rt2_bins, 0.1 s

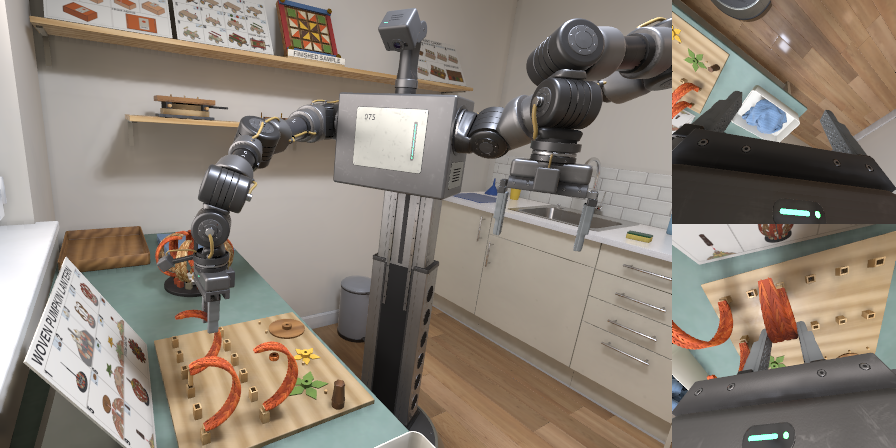R 656 -116 179, 3 -1 -100, -44 -90 0, 36. L 432 430 443, 0 0 -100, 0 100 0, 110. Base. Camera 1131 475 598, -82 -51 -25, -55 83 7

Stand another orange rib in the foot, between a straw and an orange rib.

0 129 128 147 128 128 128 195 128 128 128 128 128 128 0 128 128 128
